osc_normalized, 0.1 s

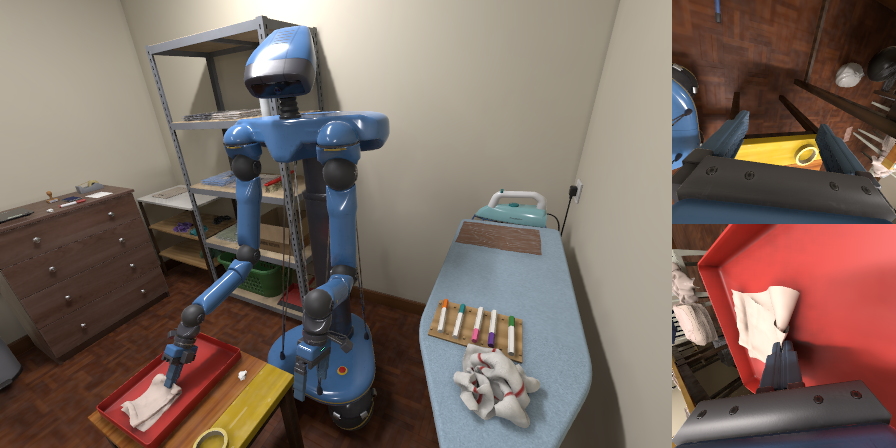R 630 -179 633, 64 0 -77, -77 -5 -64, 2. L 500 323 769, 33 0 -94, 94 0 33, 94. Base. Camera 919 710 1476, -77 -49 -41, -50 86 -8

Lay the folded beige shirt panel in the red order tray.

[-0.013, 0.002, 0.003, 0.000, 0.001, -0.013, 0.63, 0.000, 0.000, 0.000, 0.000, 0.000, 0.000, -0.99, 0.000, 0.000, 0.000]
